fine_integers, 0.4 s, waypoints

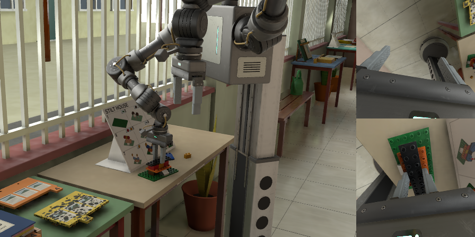R 253 -164 66, 0 0 -100, 46 -89 1, 30. L 426 469 465, 0 0 -100, 0 -100 0, 110. Base. Camera 893 1481 725, -39 -88 -26, -92 39 4
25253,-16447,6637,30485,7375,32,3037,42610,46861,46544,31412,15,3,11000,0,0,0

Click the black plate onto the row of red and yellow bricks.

25261,-16435,6240,30504,7370,28,4437,42672,46820,46572,31417,14,-2,11000,1,-3,3
